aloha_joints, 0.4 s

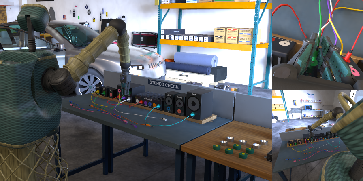R joints 130 12 22 89 -32 -50 39, 829 -148 118, -1 0 -100, 19 98 0, 11. Torso joints 669. Camera -1291 -1556 711, 83 51 -22, 53 -85 1
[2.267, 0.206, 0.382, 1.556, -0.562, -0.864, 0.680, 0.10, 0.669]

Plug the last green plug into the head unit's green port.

[2.250, 0.210, 0.388, 1.525, -0.569, -0.876, 0.674, 0.00, 0.670]
